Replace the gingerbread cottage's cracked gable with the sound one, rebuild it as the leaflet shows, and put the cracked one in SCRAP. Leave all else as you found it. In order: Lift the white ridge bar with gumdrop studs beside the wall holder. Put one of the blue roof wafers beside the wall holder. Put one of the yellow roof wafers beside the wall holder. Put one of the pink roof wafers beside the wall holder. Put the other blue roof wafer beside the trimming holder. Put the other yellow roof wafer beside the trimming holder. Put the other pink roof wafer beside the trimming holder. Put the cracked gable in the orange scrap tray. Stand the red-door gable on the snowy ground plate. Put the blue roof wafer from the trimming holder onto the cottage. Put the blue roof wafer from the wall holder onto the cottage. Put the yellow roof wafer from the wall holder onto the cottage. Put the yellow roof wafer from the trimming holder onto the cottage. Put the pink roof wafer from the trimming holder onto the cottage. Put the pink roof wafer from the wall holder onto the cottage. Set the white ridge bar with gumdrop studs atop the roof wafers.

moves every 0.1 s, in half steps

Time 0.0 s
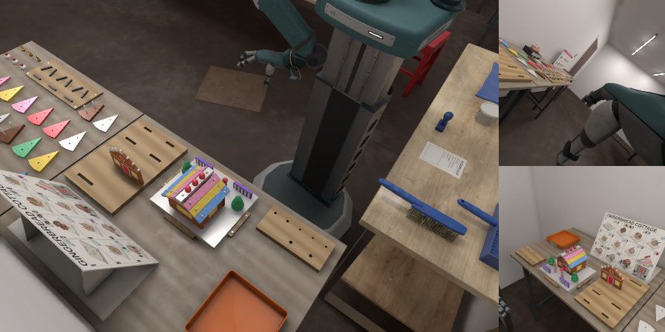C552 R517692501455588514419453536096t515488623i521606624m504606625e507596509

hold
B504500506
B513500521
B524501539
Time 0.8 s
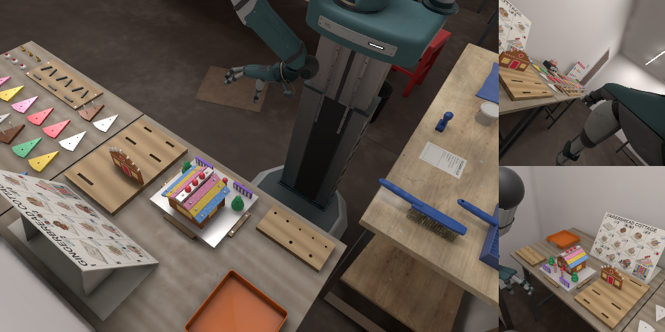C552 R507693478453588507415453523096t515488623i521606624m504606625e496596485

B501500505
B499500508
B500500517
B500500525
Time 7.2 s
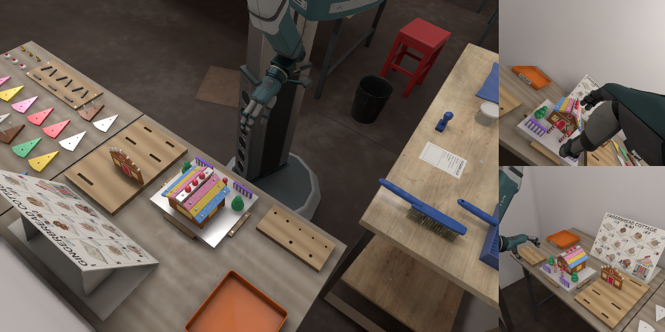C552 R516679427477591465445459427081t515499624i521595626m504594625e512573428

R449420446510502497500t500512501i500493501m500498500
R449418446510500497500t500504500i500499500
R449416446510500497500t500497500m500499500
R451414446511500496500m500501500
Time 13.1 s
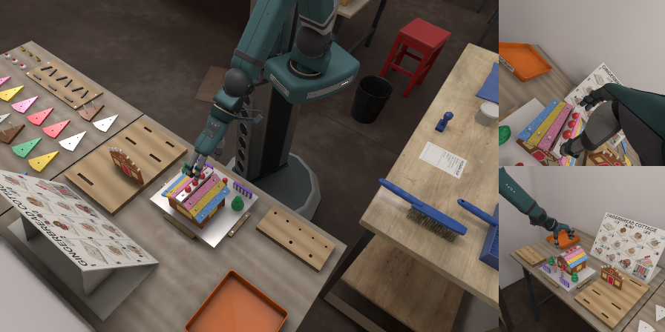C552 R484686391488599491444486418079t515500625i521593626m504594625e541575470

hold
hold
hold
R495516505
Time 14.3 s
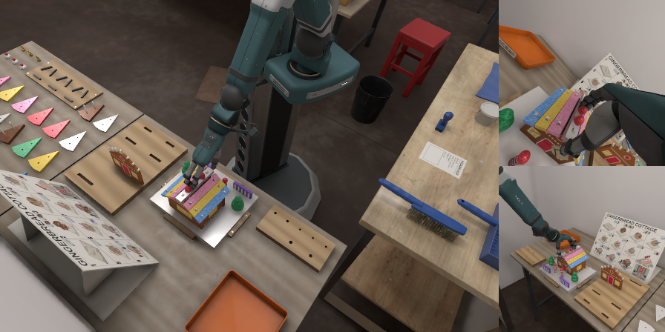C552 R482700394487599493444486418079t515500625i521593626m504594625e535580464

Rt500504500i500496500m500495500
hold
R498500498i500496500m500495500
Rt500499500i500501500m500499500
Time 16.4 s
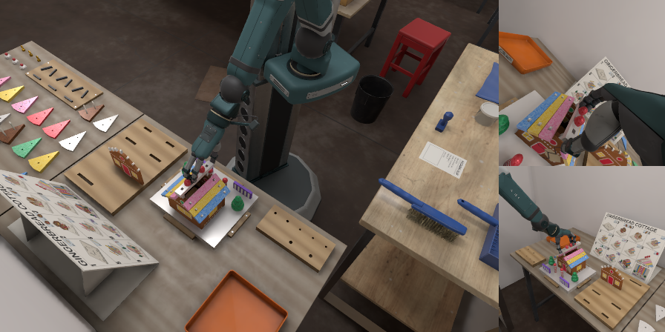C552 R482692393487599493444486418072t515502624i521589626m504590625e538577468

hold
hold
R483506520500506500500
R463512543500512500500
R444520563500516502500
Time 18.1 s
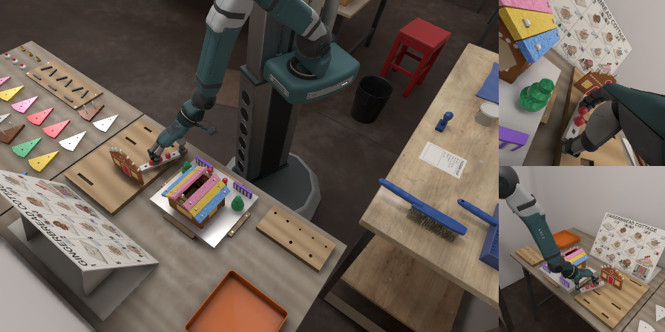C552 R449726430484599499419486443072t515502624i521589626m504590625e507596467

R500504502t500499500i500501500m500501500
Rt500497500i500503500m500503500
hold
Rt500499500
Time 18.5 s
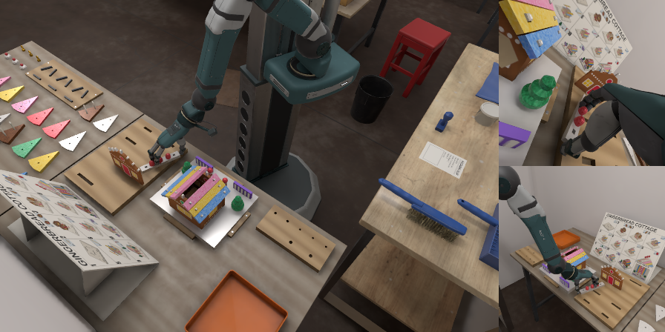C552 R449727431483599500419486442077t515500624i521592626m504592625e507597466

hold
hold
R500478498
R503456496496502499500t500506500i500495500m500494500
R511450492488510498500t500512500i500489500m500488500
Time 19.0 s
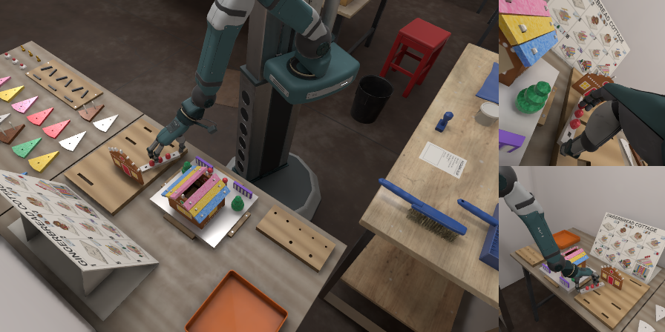C552 R449724430483599499419486443077t515500624i521592626m504592625e509593468

R518456486480516495500t500512500i500489500
R523466483475520492500t500510500i500494500m500497500
R527476480471522492500t500503500i500497500m500498500
R529482480469522491500t500510499i499492499m500495499
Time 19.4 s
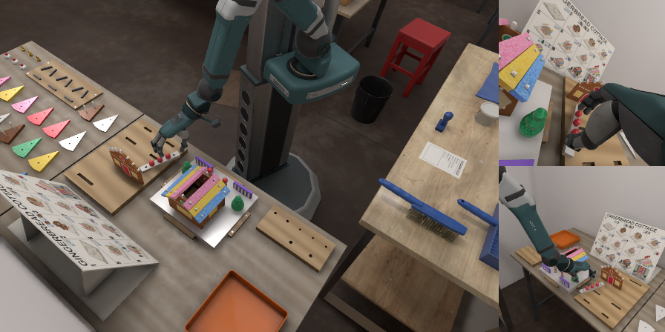C552 R454715426487598483411481458053t515513624i521581626m504582625e515588469

R527484480469522491500t501523496i499483497m500489498
R527484480469520489500t500499500i500502500m500499500
R529484478469520489500t500491501m500504501
R528482478467518489500
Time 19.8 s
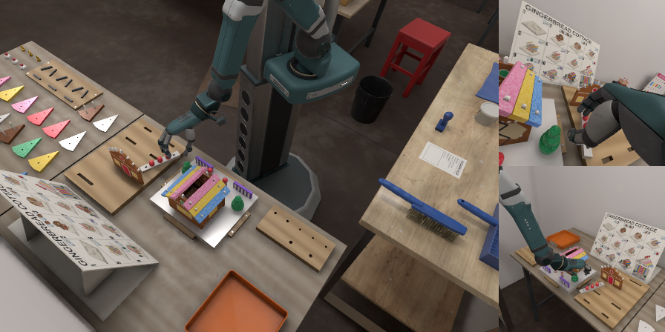C552 R460711422489592463405480477043t515519624i521577625m504578625e517587468

R528484478467518489500i500503500
R529484480468518487500
R527484480468516487500
R527486480469514487500
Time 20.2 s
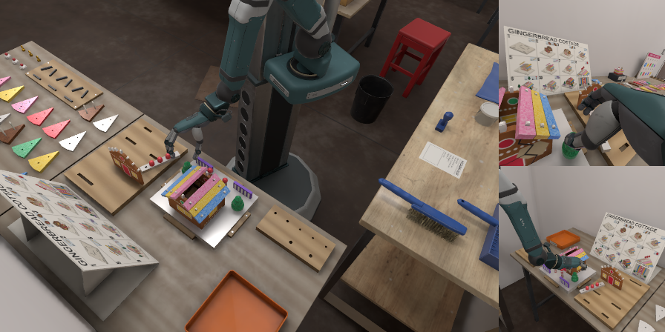C552 R465707417491582443401485494052t515513624i521580625m504581625e520586467

R525488481473512488500
R520490487479510489500
R514494490485506494500
hold
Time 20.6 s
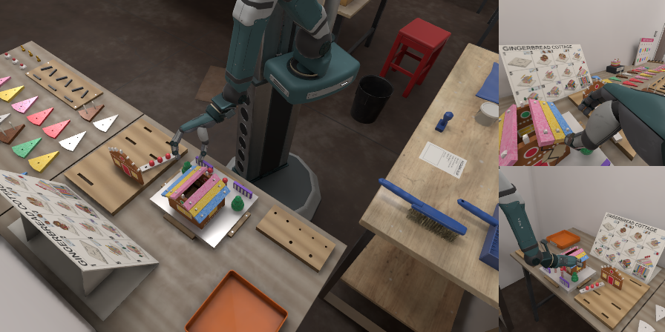C552 R469704413492573432400491503052t515513624i521580625m504581625e521586465

hold
hold
R500498500
R500502500
R500520500
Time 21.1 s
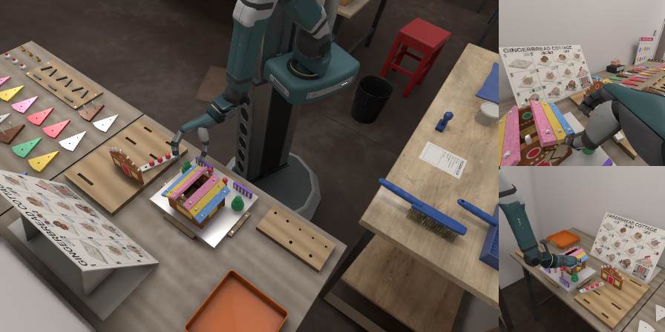C552 R470704413491572431400492504052t515513624i521580625m504581625e521586465

R500538498
R499548496500500498500
R495546493
R490530486
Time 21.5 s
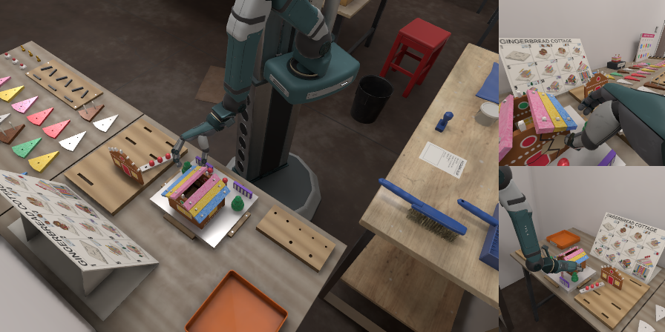C552 R469713412492572431400492503052t515513624i521580625m504581625e515593460

R485512480500498500500
R486496488500500500500
R490488501
R493484507500502500500
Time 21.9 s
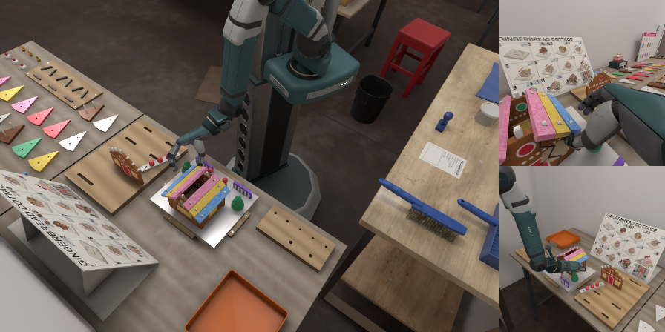C552 R467714409492572431400493503052t515513624i521580625m504581625e514594459

R493486507500502500500
R493488507
R493490505500502500500
R495494503
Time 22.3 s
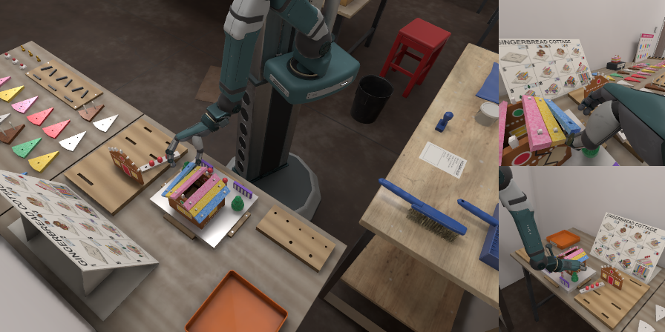C552 R465711411491572431400493505052t515513624i521580625m504581625e515592461

R498498502
R497502504
R495504505500502500500
R495504503
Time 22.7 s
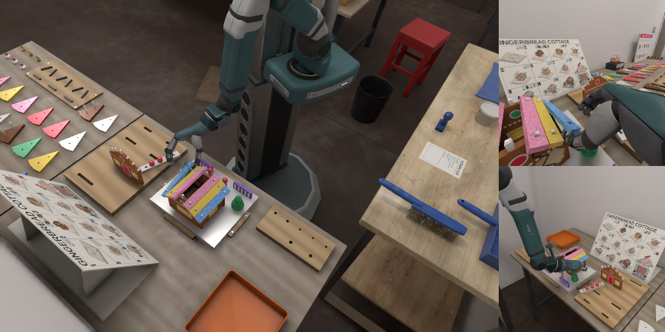C552 R465711411491572431400492505052t515513624i521580625m504581625e515593461

R500504500
R503506496
R504506499500498500500
R511504508500500500500
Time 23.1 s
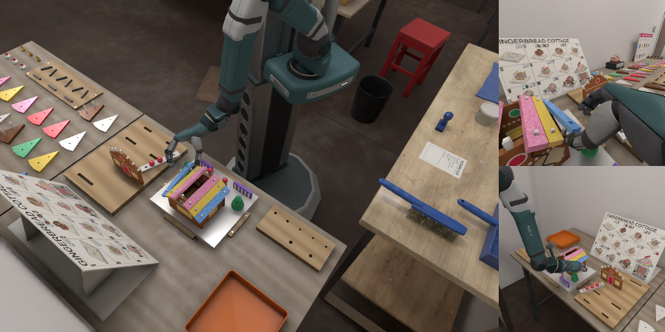C552 R465712411491572431400492505052t515513624i521580625m504581625e514593461

R515500518
R506486525500504500500
R493470523500506498500t500506500i500494500m500494500
R484464514505506491500i500490500m500489500
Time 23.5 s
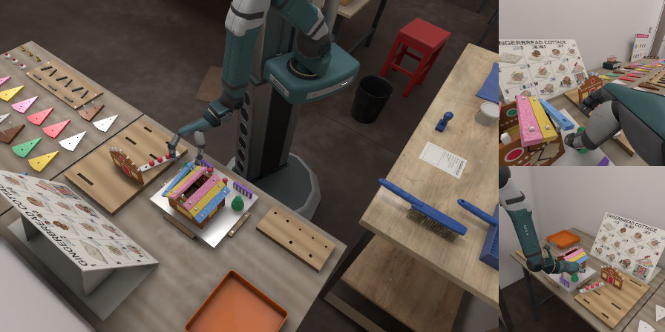C552 R466710416490572431401493508050t515514624i521579625m504579625e516590464

R481470505509506481500t500506500i500495500m500495500
R486480496514504474500t500504500i500495500m500495500
R492490489517504468500t500504500
R494496485517504466500t500504500
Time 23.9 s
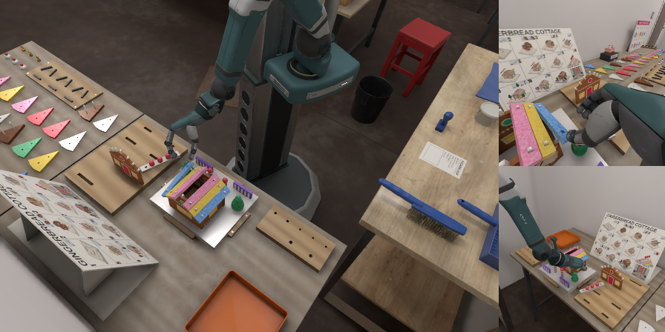C552 R463706415501579438401510512035t515521625i521571625m504571626e522584469

R492498483517504466500t500507499i500496499m500497499
R492498483519504466500t500501500i501500500m500499500
R494498485519504466500t499500500i500501500
R494500485521504469500t500499500m500501500
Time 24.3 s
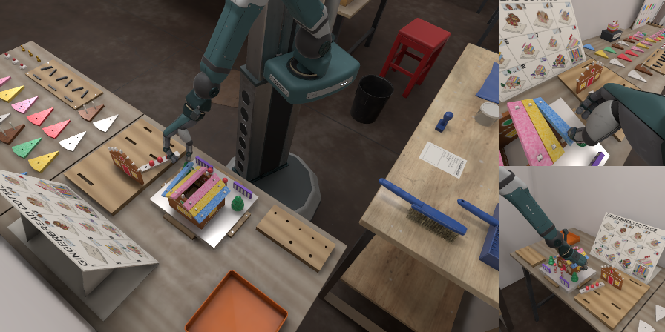C552 R463706412519584448407532518030t515524624i521570625m504569625e523583469

R494500483521504469500
R494500483521504469500
R494500483521506469500
R494502483523506469500
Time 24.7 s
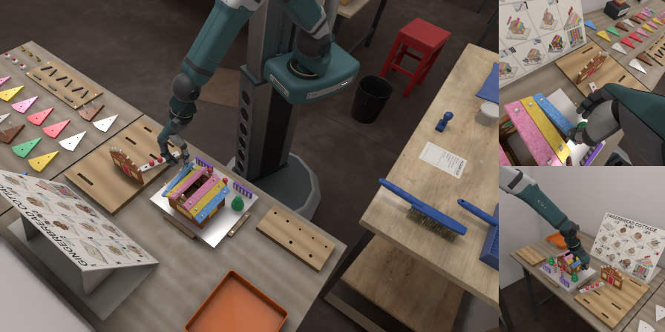C552 R462706409537584460417549527031t515524624i521570625m504570625e519587465

R494502483523506469500
R496502485520504473500
R498500488520504477500
R497500490515504482500
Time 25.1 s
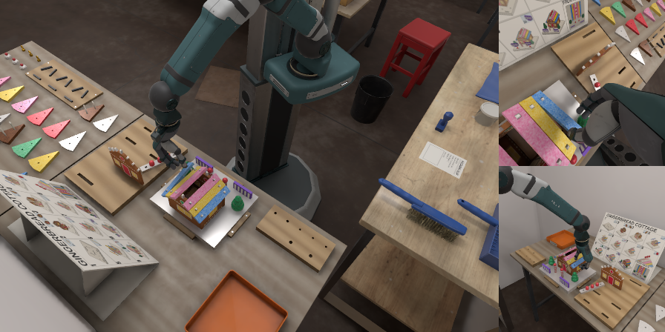C552 R462706406552580471430560538031t515524624i521570625m504570625e513595459

R499502494510502489500
hold
R500500500
R500498500500500500500
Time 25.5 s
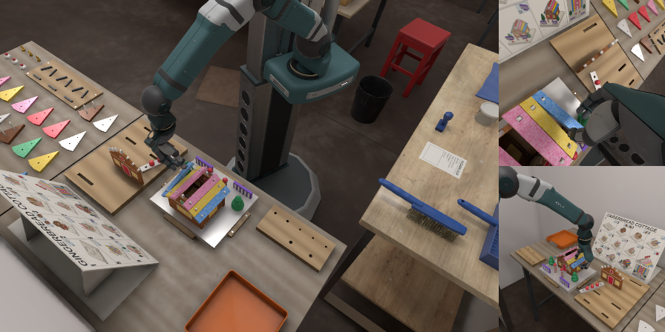C552 R462706405556578473433562542031t515524624i521570625m504570625e511598457

hold
R500502498
R505512495
R511522492
R513522492
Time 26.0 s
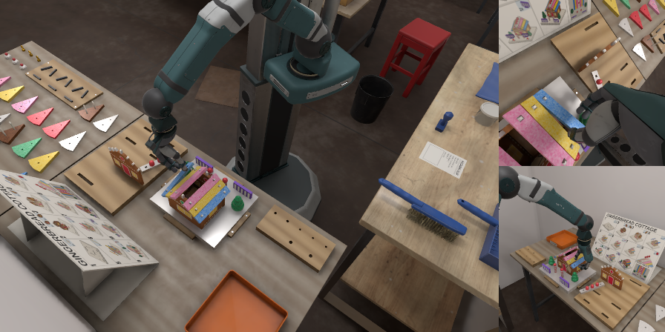C552 R463708404556578474433562542031t515524624i521570625m504570625e511599456

R509516493
R505508497
hold
hold
Rt500504500i500496500m500495500
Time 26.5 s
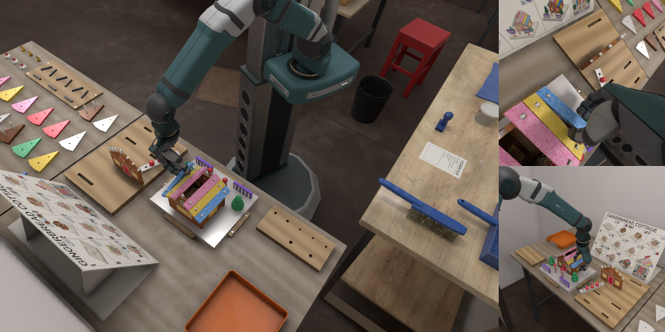C552 R464710404556578474433562542031t515524624i521570625m504570625e511600455

hold
Rt500504500i500496500m500495500
R500502500t500499500i500496500m500495500
Ri500496500m500495500
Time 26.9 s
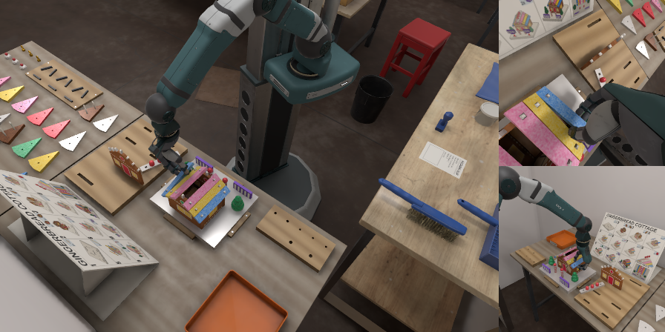C552 R464710404556578474433562542024t515527624i521566625m504565625e511600455

Ri500496500m500495500
Ri500496500m500495500
Ri500496500m501500500
Ri500496500m500501500
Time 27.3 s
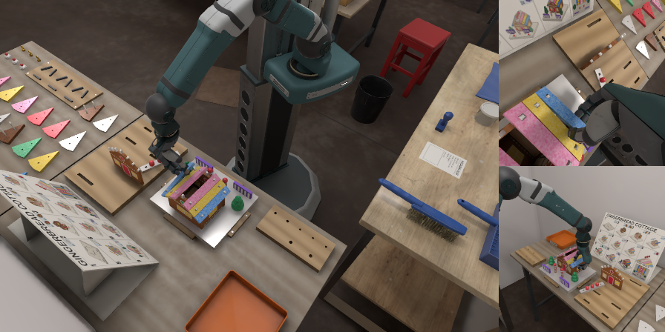C552 R464710404556578474433562542021t515524624i521561625m504560626e511600455

Ri500495500
Rt500507499i500497499m500497499
Rt501514497i500494497m500494498
Rt502519495i499491496m500493497
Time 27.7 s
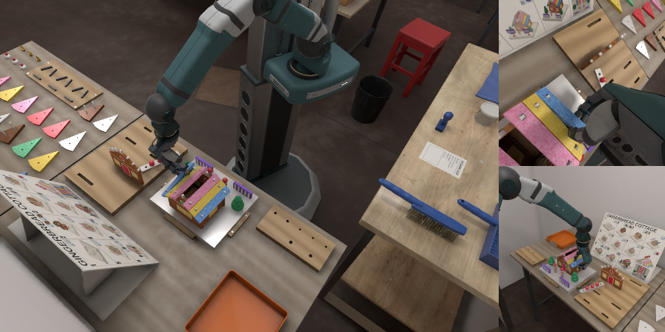C552 R464710404556578474433562542019t515525624i521559625m504559625e511600455

hold
Ri499490497m500494498
hold
Rt501517496
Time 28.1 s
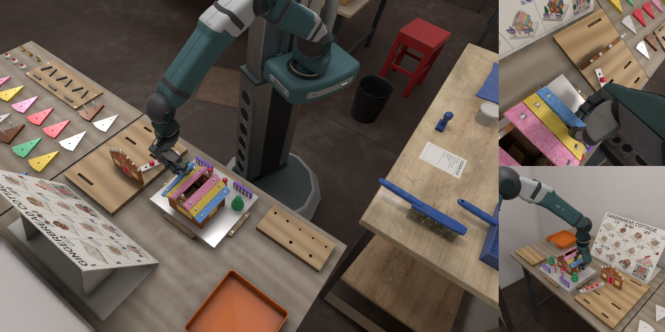C552 R464710404556578474433562542017t515527624i520559625m504559625e511600455

hold
hold
R502498500500506500500
R504494501500512502500
